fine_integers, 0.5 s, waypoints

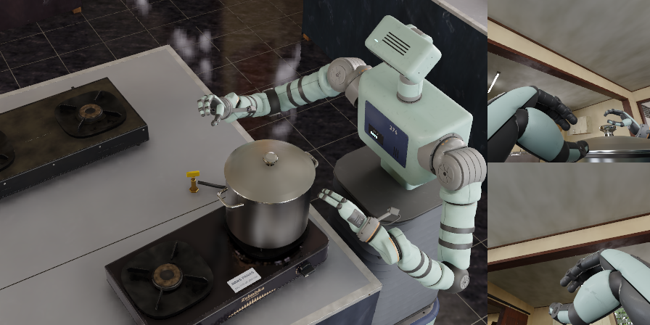R 565 -198 419, 58 81 5, 37 -32 87, 24, tips 13 22 104, 18 58 104, 3 60 105. L 409 133 338, 15 -97 -19, -60 6 -80, 24, tips 13 -21 104, 18 -57 104, 4 -59 105. Camera 1173 994 1524, -37 -62 -69, -86 50 1
56507,-19844,41863,11333,17885,22122,2442,1286,2184,10383,1774,5767,10430,349,6005,10493,40933,13333,33834,8390,-20587,17827,2423,1289,-2113,10378,1766,-5694,10437,356,-5898,10488

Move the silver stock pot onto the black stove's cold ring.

62383,-14708,28763,4530,21389,18734,2990,1234,1799,10458,1772,6029,10523,349,6100,10562,32664,824,28689,4129,-27288,17895,3004,1285,-1801,10464,1766,-6080,10575,356,-6098,10488
